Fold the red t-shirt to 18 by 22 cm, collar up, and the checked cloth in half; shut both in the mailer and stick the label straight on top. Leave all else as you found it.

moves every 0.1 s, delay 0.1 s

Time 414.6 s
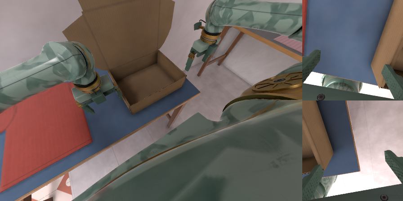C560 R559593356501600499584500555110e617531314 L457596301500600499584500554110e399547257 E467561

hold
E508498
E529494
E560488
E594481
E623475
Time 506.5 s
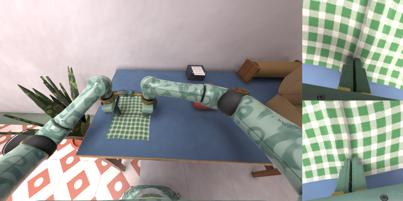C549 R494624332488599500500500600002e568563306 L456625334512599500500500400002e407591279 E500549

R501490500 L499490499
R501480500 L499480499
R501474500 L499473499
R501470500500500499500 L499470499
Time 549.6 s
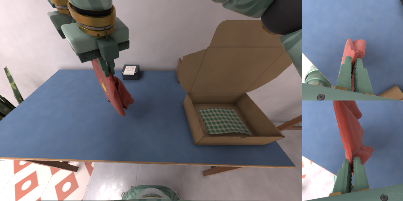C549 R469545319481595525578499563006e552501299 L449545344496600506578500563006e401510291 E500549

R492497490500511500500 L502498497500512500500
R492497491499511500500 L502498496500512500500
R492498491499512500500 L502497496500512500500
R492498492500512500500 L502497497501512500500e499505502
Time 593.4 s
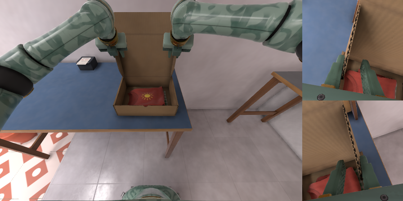C549 R529560379507578562599500489027e585516303 L462560380494578562600500510030e410540303 E500549

R500499509 L500500508 B491502498
R500499507 L501499506 B492502499
R500499505500499501500 L501499505500499499500 B493502499
R500499504 L500499504 B495501499
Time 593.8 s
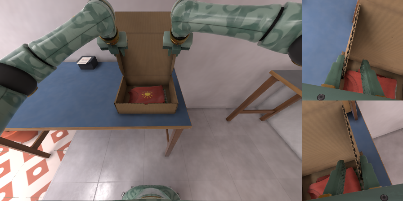C549 R529560383507578562599500489027e583517304 L462560383494578562600500510029e413540304 E500549

R500499502 L500499502 B497501499
L501499501
R500500500
hold
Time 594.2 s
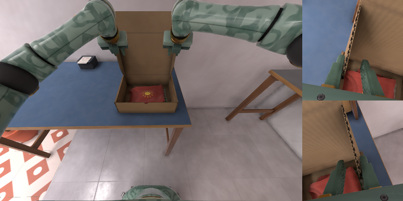C549 R530560384506579562599501490027e583518304 L462560384494578562599499511029e414540304 E500549

hold
R501499500498500500497 L499499500498500500494
R502498500496499500500 L497498500496501500484
R503497501494499500488 L496498501494501500500
R504497501493499501484 L496497501493501500493
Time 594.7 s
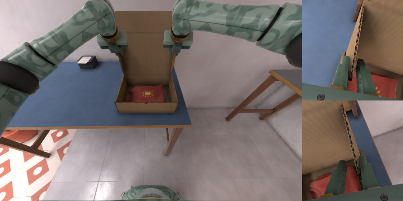C549 R530560384505580559600501490024e582518304 L461560384494580559599499510014e414539304 E500549

R504496501492499501500 L495496501492501499500
R503496501492499501495 L495496501492502499500
R503497500494499500500 L496497500494501499495
R501498499495499501500 L497498500495501500500
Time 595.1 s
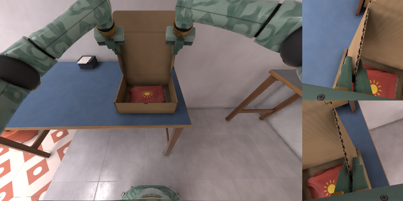C549 R532559385504586550600500491003e579518305 L459559385496586550600500509005e417536305 E500549

R501498499
L499499499499500499500
L500499499
hold
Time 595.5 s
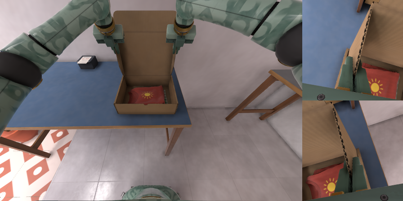C549 R532558385504588547600499493003e578518305 L458558385496588547600501508003e418535305 E500549

hold
hold
hold
L499499499
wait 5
R500500498501501501500 L500499497501499499500
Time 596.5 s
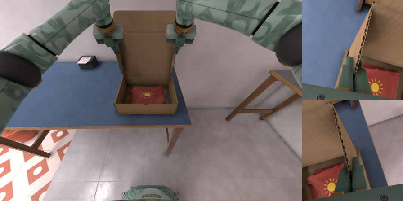C549 R532558385504588547600499493003e578518305 L458558385496588547600500507003e418535305 E500549

R500500496502501501500 L500500496502499499500
R500501495503500501500 L500500495503500499500
R500501495503500501500 L499500495503500499500
R500501495503501501500 L499501494503499499500
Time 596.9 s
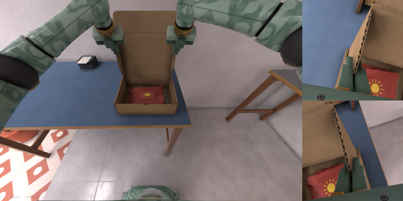C549 R532559384504587550600500493003e580518304 L458559384496587550600500507003e416536305 E500549

R500501494503501501500 L500501494503499499500
R501501494503501501500 L500501494503499499500
R501501494502501501500 L500501494502499499500
R500501494502500501500 L500501494502500499500
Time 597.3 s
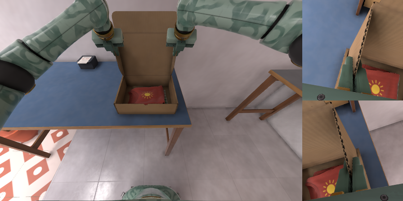C549 R532559382504584554600500493003e583517303 L458559382496584554600500508003e413538304 E500549

R500502494503500501500 L500502494503500499500
R500502494503501501500 L500502494503499499500
R500502495502501501500 L500502495502499499500
R500502495502501501500 L500502495502500499500
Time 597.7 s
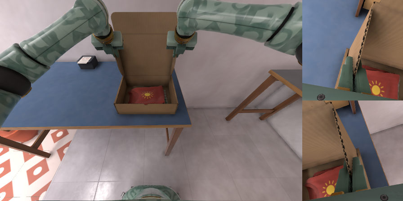C549 R532560380504582558600500493003e586517303 L458560380496582558600499508003e409540302 E500549

R500503495503500501500 L500503494503500499500
R501503495503500501500 L500503494503499499500
R501503495502500501500 L500503495502499499500
R500503495502501501500 L500503495502500499500
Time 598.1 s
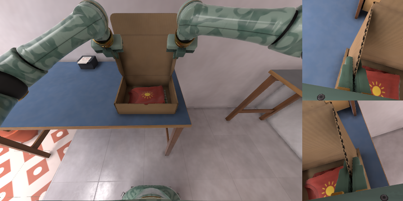C549 R532561378504579562600501493003e589518302 L458561378496579562600499508003e407542301 E500549

R500503495502501501500 L499503495502500499500
R500503495502501501500 L500503495502500499500
R501503495502500501500 L500503495501499499500
R501504495502500501500 L500504495502499499500
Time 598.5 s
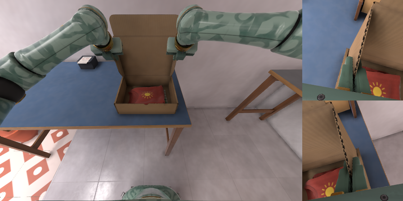C549 R532562376504575565600501493003e591518301 L458562376496575566600499507003e404544300 E500549

R500504495502501501500 L500504495502499499500
R500504495501501501500 L500504495501500499500
R501504496501501501500e503498498 L500504496501500499500
R501504496501500501500 L500504495501500499500
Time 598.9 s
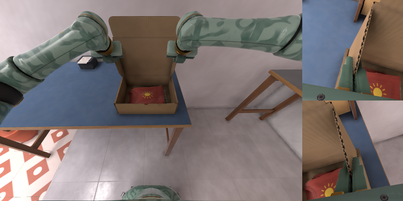C549 R532563375504572569600501493003e593519301 L458563374496572569600498507003e402545298 E500549

R501504496501500501500 L500504495501499499500
R500504496502501501500 L500505495502499499500
R500505495502501501500 L500505495502500499500
R501505496501501501500 L499505496501500499500
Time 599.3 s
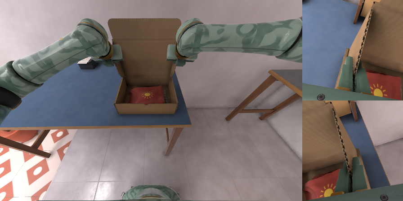C549 R532565373504569573600502493003e594519300 L458564373496569573600498507003e400547297 E500549

R501504496501500501500 L500505496501500499500
R501505496501500501500 L500505496501499499500
R500505496501501501500 L500505496501499499500
R500505496501501501500 L500505496501500499500
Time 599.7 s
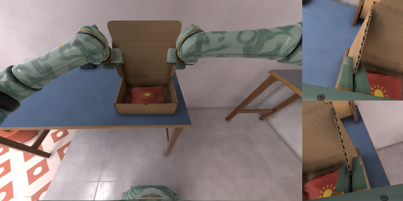C549 R532566371503565576600502494003e596520300 L458566371496565576600498507003e399549296 E500549

R500505496501501501500 L500506496501500499500
R501506496501500501500 L500506496501500499500
R501506496501500501500 L500506496501499499500
R501506496501500501500 L500506496501499499500
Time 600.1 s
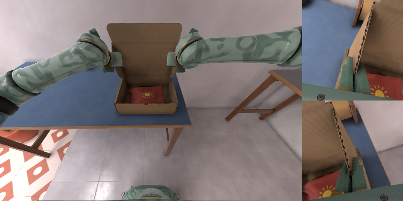C549 R532567370503562579600502494003e597521300 L458567369496562579600498507003e397551295 E500549

R501506497501501501500 L500506496501500499500
R501506497501501501500 L500506496501500499500
R501506497501501501500 L500506496501500499500
R501506497501500501500 L500506497501500499500
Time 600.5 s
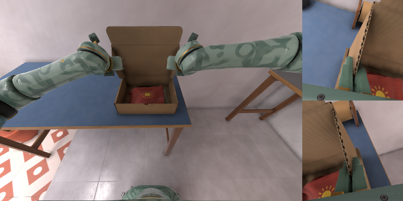C549 R532568368504558581600503494003e598522299 L458568368496558582600497507003e396553293 E500549

R501506497502500501500 L500506497501500499500
R500506497502501501500 L500506497501500499500
R500506498501501501500 L500506497501500499500
R500506498501501501500 L500507497501499499500
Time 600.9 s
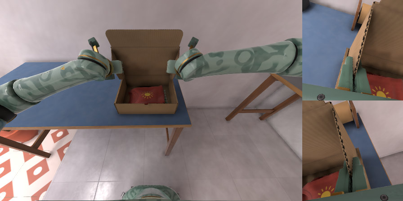C549 R532570366503555584600503494003e598524300 L458570366496554584600497506003e395555292 E500549

R501506497501500501500 L500507497501499498500
R501507497502500501500 L500507497501500499500
R501507498502500501500e501502500 L499507497501500499500
R501506498501501501500 L499506498501500499500
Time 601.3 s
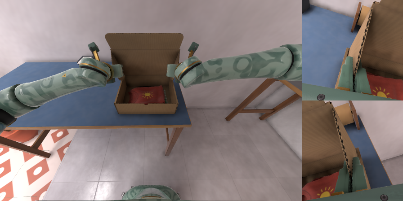C549 R532572365503550587600504494003e599526300 L458571365496550587600497507003e394557291 E500549

R501506498501501501500 L500506498501500499500
R501506498501501501500 L500507498501500499500
R501507498501500501500 L500507498501500499500
R501507498501500501500 L500507498501500498500
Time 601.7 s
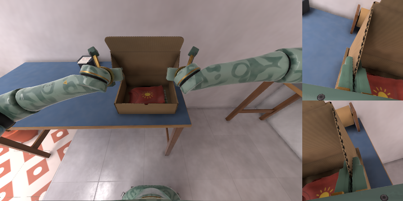C549 R532573363503546589600504494003e599526300 L458573363496546589600497506003e393559289 E500549

R501507498501501501500 L500507498501499498500
R501507499501501501500 L499507498501499499500
R501507499501501501500 L499507498501500499500
R501507499501500501500 L499507498501500499500e497501497
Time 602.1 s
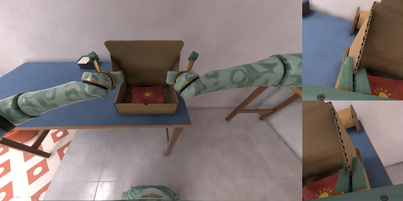C549 R532575362503542591600504494003e599529300 L458575362496541591600496506003e392561288 E500549

R501507499501500501500 L500507498501500498500
R501507499501501501500 L500507498501500499500
R501507499502501501500 L500507498501500499500
R501506499 L500506499
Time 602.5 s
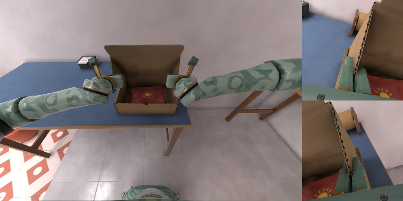C549 R532577361503538593600505495003e599531301 L458576361496537593600496506003e391562287 E500549

R501505500500500501500 L500505499500500498500
R501505500500500501500 L499505500
hold
hold
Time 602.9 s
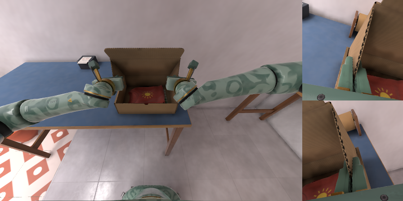C549 R532578360503535594600505495003e599534301 L458578360496535594600495505003e391564286 E500549

hold
R500500501500500500500
L500502501
hold
hold
R500500500500500500500
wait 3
R500500500500500501510
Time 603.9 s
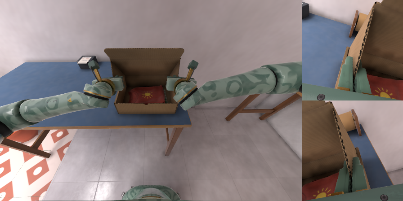C549 R532578360503535594600504496003e599534301 L458578360496535594600495506003e391564285 E500549

R500501500499501501500
R500502500498501502500
L500502501
R500500500500500500511
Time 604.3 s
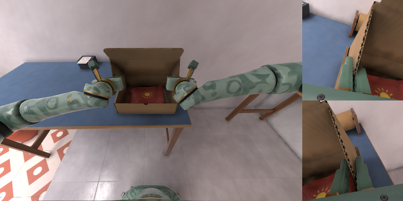C549 R532578360503536593600505495013e599534301 L458578360496535594600495506003e391564285 E500549

R500500500500500500500
R499499498
R499497491
R499495483500500500507
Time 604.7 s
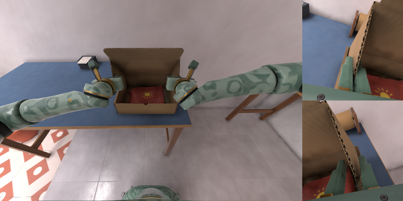C549 R532578359503536593600506495024e599534301 L458578360496535594600495506003e391564285 E500549

R499492476e501498499
R499490473500500500503e501496499
R499489477
R500488484500500499500
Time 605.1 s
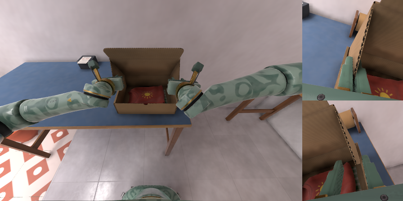C549 R532574349503537593600506495034e600533300 L458577360496535594600495506003e391564285 E500549

R501488492501498498500
R502487497501496497500
R504487500501494496500
R506488501501492495500
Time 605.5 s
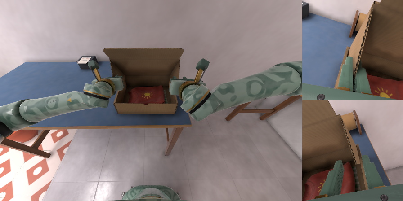C549 R533569346500535594600503499034e602531299 L458578360496535594600495506003e391564285 E500549

R507488501502489493500e522487483
R508488500502487492503e524487479
R508488500503486491500e527488476
R508488500503485491500
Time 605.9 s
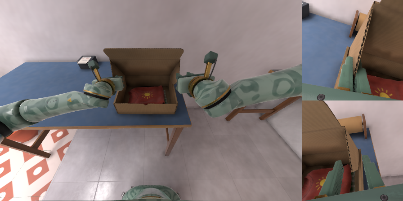C549 R536564346489534593599493515037e610526292 L458578360496535594600495506003e391564285 E500549

R507488499503484490500
R507488499503483490500
R506488500503483490500
R505488500503483490500
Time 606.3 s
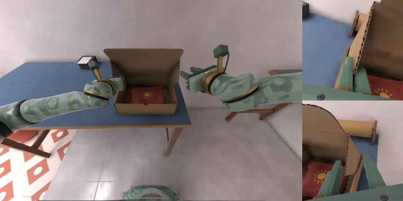C549 R539560347472533590590478536037e621523281 L458578360496535594600495506003e391564285 E500549

R503489499502484490500
R502489498502485491500
R500489499502486491500
R499488499502486492503
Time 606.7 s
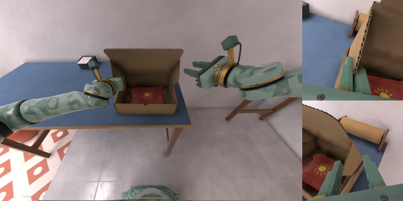C549 R540556346457535583576465554037e628521271 L458578360496535594600495506003e391564285 E500549

R498489499502487492500
R498489499502487492500
R497489499502487492500e500491493
R496489499502487492500e499489494
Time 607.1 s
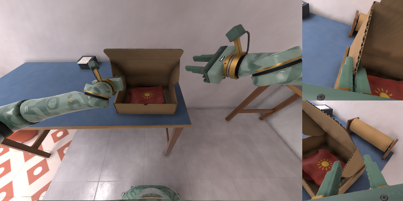C549 R540551346446538575560455566040e629517266 L458578360496535594600495506003e391564285 E500549

R496489500502488492500e496487497
R496489500502487492500e493478496
R495490499502487492500e491476497
R496489500503488492500e491479498
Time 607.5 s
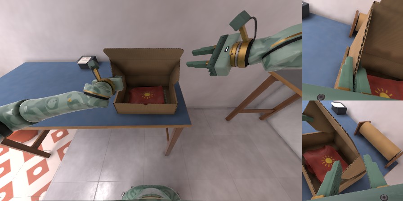C549 R538546345437542565542448574040e628511264 L458578360496535594600495506003e391564285 E500549

R495489501503488492500e496495503
R495489501503487492500
R494489500502487492500
R494489499502487492500
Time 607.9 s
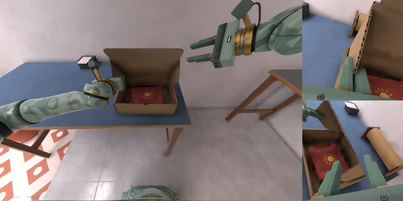C549 R536542346432547556522441578040e626508265 L458578360496535594600495506003e391564285 E500549

R493490499502488493500
R493491500502489494503
R494493500501492495500
R495495500501494497500
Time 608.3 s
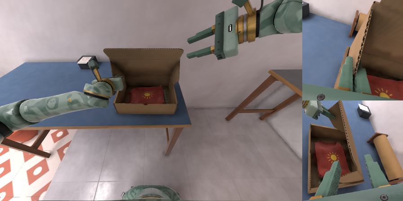C549 R534537346428553545504438578043e625510269 L458578360496535594600495506003e391564285 E500549

hold
R500499500
R500499500500500500500
hold
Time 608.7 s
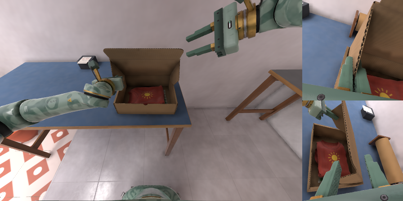C549 R533537346428554543500437578043e624510271 L458578360496535594600495506003e391564285 E500549

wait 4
R500501500
R500501501
hold
hold
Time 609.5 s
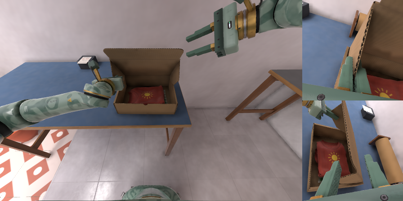C549 R533537346428554543500437578043e624511271 L458578360496535594600495506003e391564285 E500549

R499500500500500500496
R496502501
R491505503500501500493
R486509506
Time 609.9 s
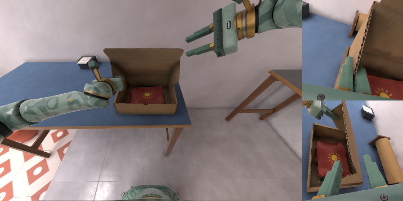C549 R532537346428554543500437578039e623510271 L458578360496535594600495506003e391564285 E500549

R483511507500501500489
R482512509
R483512509500500500493e486493513
R486510508e488493510
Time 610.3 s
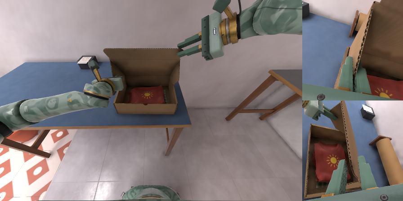C549 R526541349428554544500437578021e619509276 L458578360496535594600495506003e391564285 E500549

R490507506e492498508
R495504503
hold
R500499500
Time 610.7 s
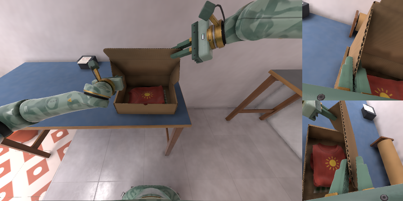C549 R521545352428554543500437578014e615508280 L458578360496535594600495506003e391564285 E500549

R500500500500501500486
hold
hold
hold
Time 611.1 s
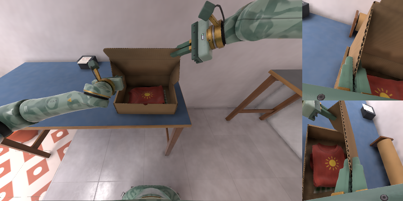C549 R521545352428554544501437578002e615507280 L458578360496535594600495506003e391564285 E500549

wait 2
R500501499505500500500
R500502498510500500500 L500502501499500499510
R500503497512500500500 L500502500
R500503497511500500500e499489493 L500501499499500499520
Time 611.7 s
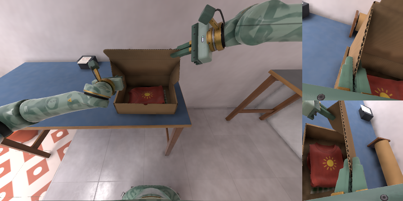C549 R522545351428551548501432573002e616507279 L458578360496535594600495506004e391564285 E500549

R500503498510501500500e497489495 L501499499499500500500
R499502497508500500500 L501499498
R499502498507500500500e501500499 L501498494
R500501499506500500500 L500496487500500500505
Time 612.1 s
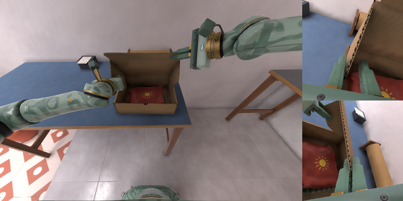C549 R521547350429544554500423564002e616503276 L458578360496536593600495506024e391564285 E500549

R501500499505500500500 L500493481
R501499500505500500500 L500492478500500500504
R501499500505500500500 L501491478
R501499500505500500500 L500491479
